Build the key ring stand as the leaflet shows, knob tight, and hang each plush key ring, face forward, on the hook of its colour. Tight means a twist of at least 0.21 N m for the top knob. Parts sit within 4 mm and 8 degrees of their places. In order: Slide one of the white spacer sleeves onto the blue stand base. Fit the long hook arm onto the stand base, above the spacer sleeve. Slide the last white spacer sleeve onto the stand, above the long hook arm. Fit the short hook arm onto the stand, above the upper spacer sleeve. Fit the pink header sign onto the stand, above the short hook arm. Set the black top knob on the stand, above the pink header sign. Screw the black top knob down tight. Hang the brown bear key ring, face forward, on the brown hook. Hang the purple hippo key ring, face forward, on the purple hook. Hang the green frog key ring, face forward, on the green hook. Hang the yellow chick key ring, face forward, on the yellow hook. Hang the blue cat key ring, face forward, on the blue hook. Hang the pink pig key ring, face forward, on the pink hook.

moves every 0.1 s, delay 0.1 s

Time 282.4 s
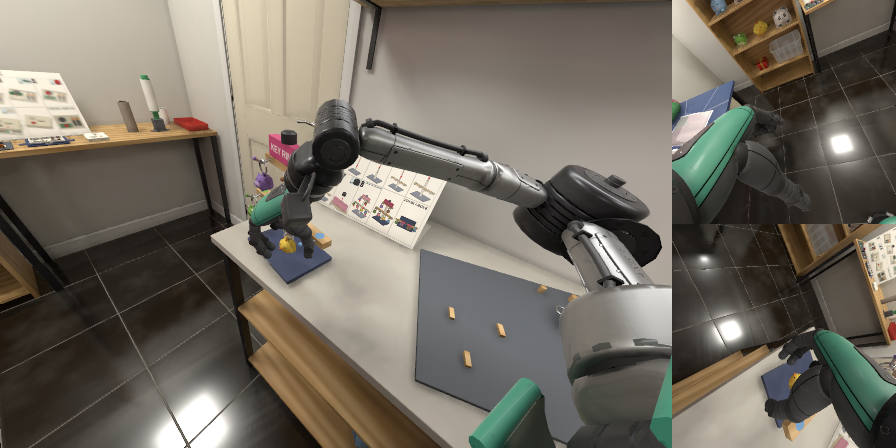C534 R489565323521597511403519518058t515510624i524583625m506583625r490540566l479539560e586529314 L383524200509598518591500458096t515512623i521394624m504394625r487393622l472396602e441524122 E469523

R549509487472497499500
R553511488472498498500
R557512491476498498500
R560512493480499498500
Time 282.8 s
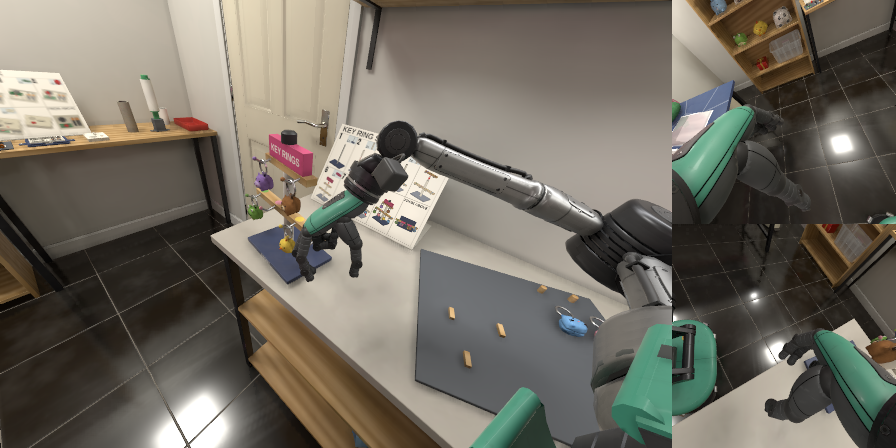C534 R512569315521593470403523503058t515510624i524583625m506583625r490540566l479539560e605535300 L383524200509598518591500458096t515512623i521394624m504394625r487393622l472396602e441524122 E469523

R562511495485500499500
R563510497489501500500
R563509499492501500500e524505462
R564509500494501500500e519507463
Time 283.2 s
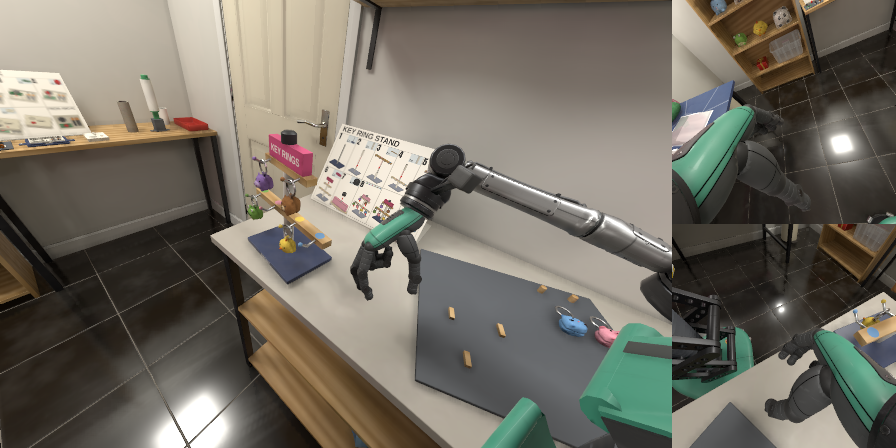C534 R539572314520586452403523499058t515510624i524583625m506583625r490540566l479539560e617536283 L383524200508598518591500458096t515512623i521394624m504394625r487393622l472396602e441524122 E469523

R564508502497502501500e516503462
R564507503499502502500e513501464
R564507503501502502500e510502467
R563506504502503501500e507502472
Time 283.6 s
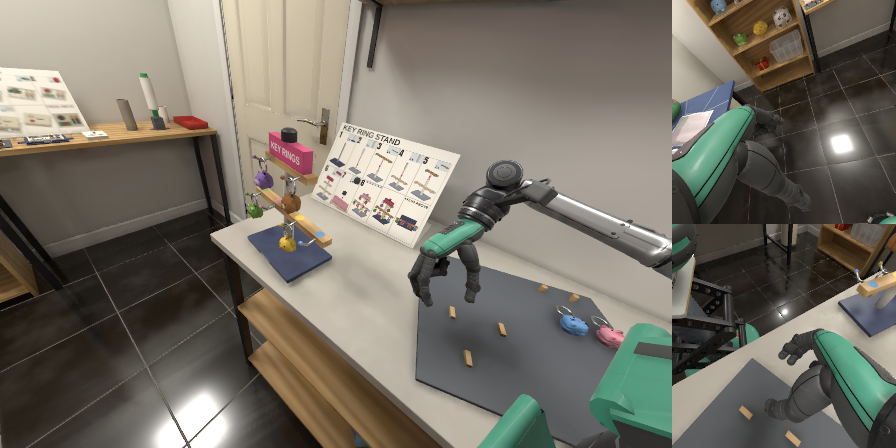C534 R562574314516585449402519501058t515510624i524583625m506583625r490540566l479539560e622536271 L383523200508598518591500458096t515512623i521394624m504394625r487393622l472396602e441523122 E469523

R564506505503503501500e505501476
R564506505504503502500e503502482
R564505505505504503500e502499486
R564505506506504502500e501493490
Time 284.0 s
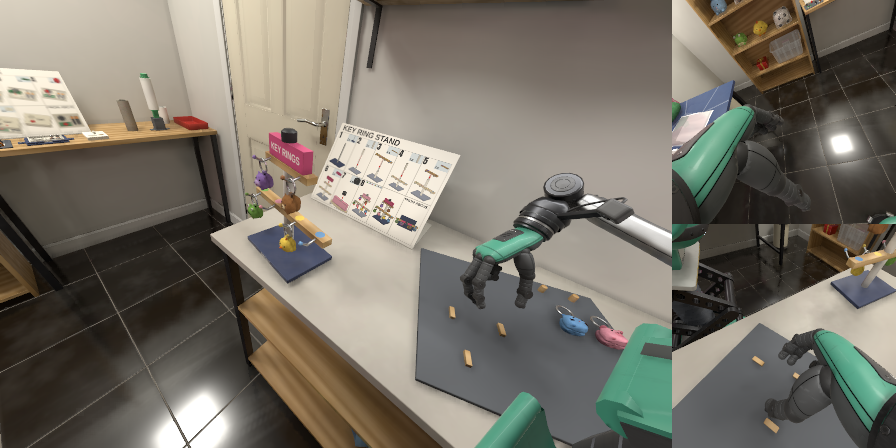C534 R592577317509588454401514508058t515510624i524583625m506583625r490540566l479539560e625537258 L383524200508598518591500458096t515512623i521394624m504394625r487393622l472396602e441523122 E469523

R564505506507504502500e501487496
R564504506507504502500e500489501
R564504506507504502500
R562505507507504502500
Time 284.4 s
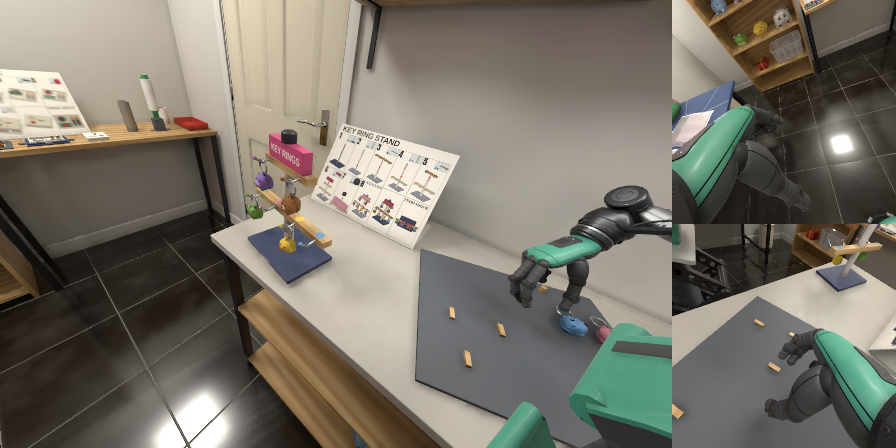C534 R619579321501593463401507515058t515510624i524583625m506583625r490540566l479539560e625534259 L383524200508598518591500458096t515512623i521394624m504394625r487393622l472396602e441524122 E469523

R555505506506503502500
R547504505505503501500
R535503503504502500500
R524502502502501500500
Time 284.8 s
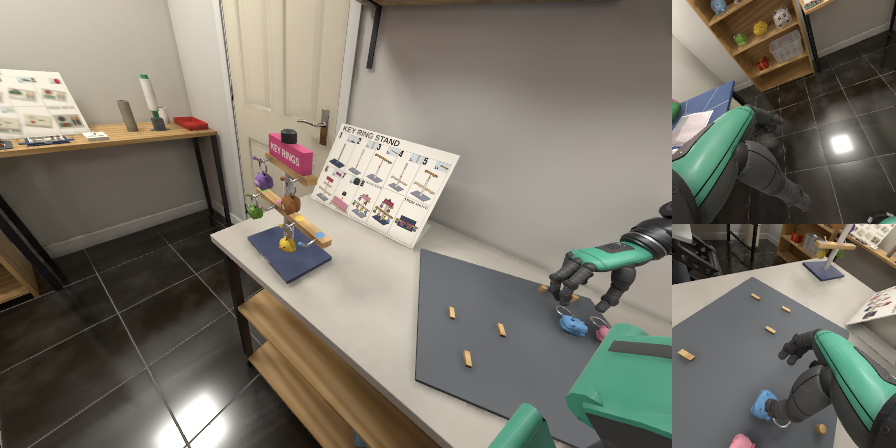C534 R640580324494596473402500521058t515510624i524583625m506583625r490540566l479539560e623535268 L383524200508598518591500458096t515512623i521394624m504394625r487393622l472396602e441523122 E469523

R513501501
R504501500500500499500
hold
hold
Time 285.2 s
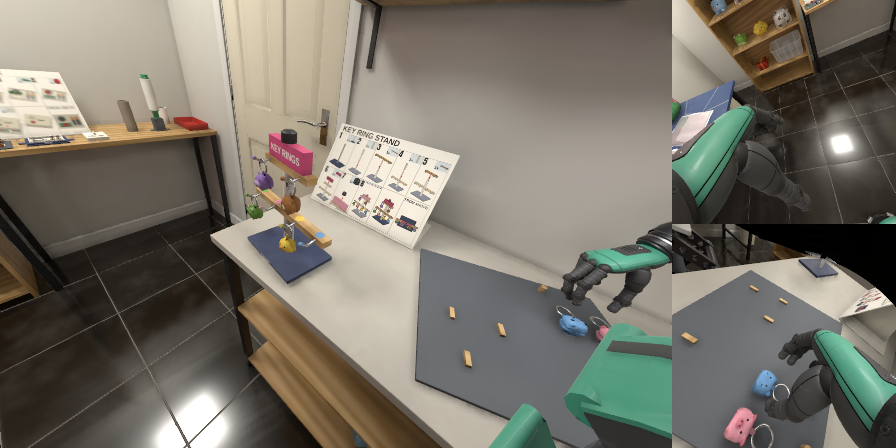C534 R645581325494596474402500522058t515510624i524583625m506583625r490540566l479539560e622535271 L383524200508598518591500458096t515512623i521394624m504394625r487393622l472396602e441523122 E469523

R498510498500504500500
R496521496500508500500
R496527495500508500500
R496526495501506500500
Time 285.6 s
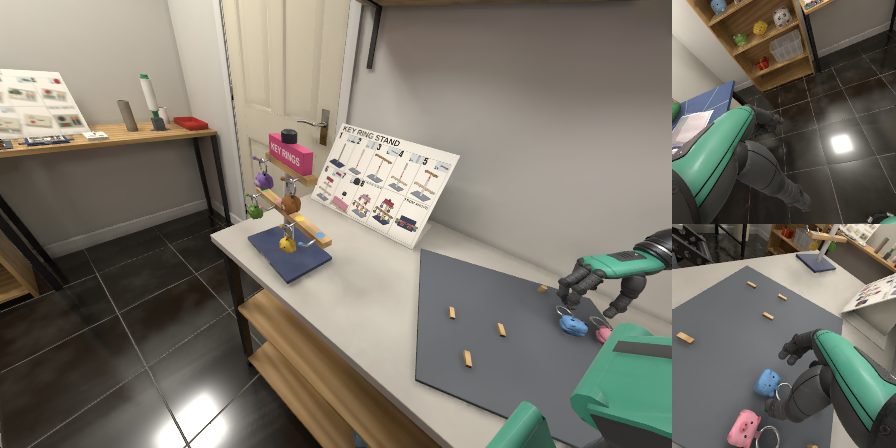C534 R644587324493596475404500529058t515510624i524583625m506583625r490540566l479539560e623537266 L383524200508598518591500458096t515512623i521394624m504394625r487393622l472396602e441523122 E469523

R497522496
R499517497
R499510499
hold
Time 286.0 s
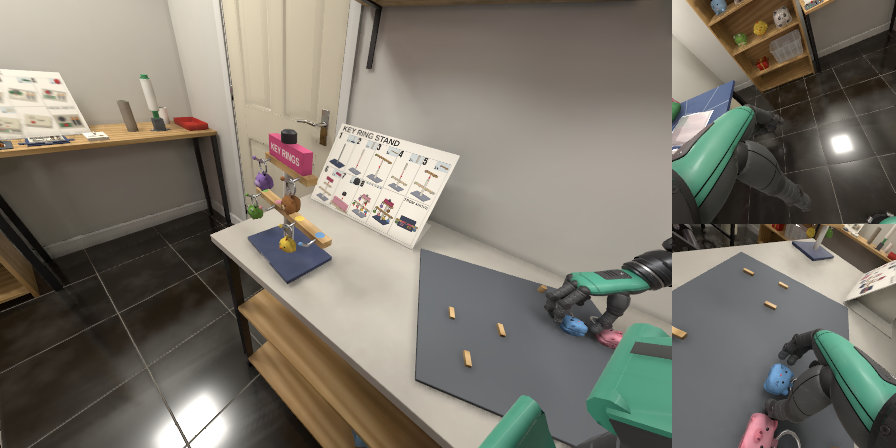C534 R643596322492597476405500532058t515510624i524583625m506583625r490540566l479539560e624538264 L383524200508598518591500458096t515512623i521394624m504394625r487393622l472396602e441523122 E469523

hold
hold
Rt500506500i500494500m501495501
Rt500511500i500489500m501489501
Rt500512500i500488500m500488500
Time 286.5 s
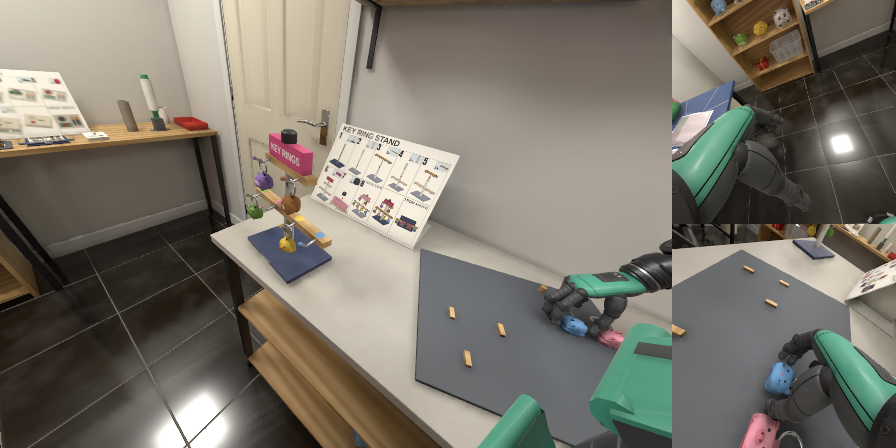C534 R643596322492597476405500532053t515513624i524580626m506580625r490540566l479539560e624538263 L383524200508598518591500458096t515512623i521394624m504394625r487393622l472396602e441523122 E469523

Rt500511500i500488500m500487500
Rt500506500i500498500m500494500
Rt501501499i500498499m500500499
Rt501506499i499497499m500499499r500500498l500500499
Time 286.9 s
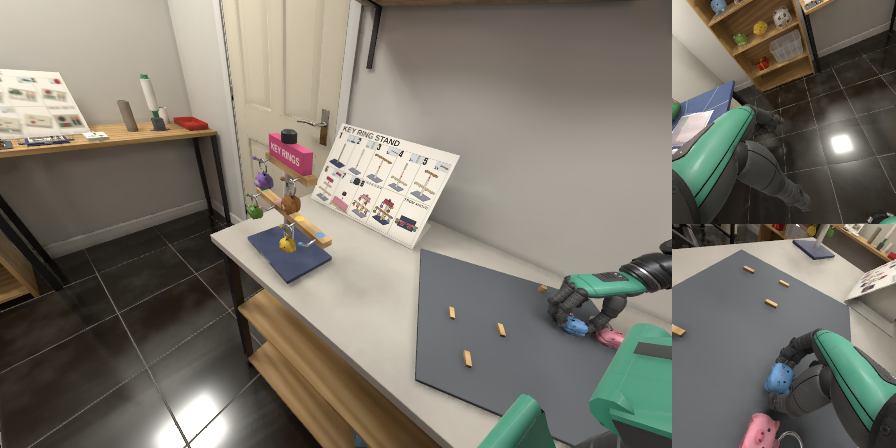C534 R643596322492597476405500532036t514520625i524572626m507570626r490540566l479539560e624538263 L383524200508598518591500458096t515512623i521394624m504394625r487393622l472396602e441523122 E469523

Rt501507498m500498498r500500497l501500497
R500493500t501508499i499495499m500496499
R499482500r500500497
R490476503499499499500r500500497l500500498
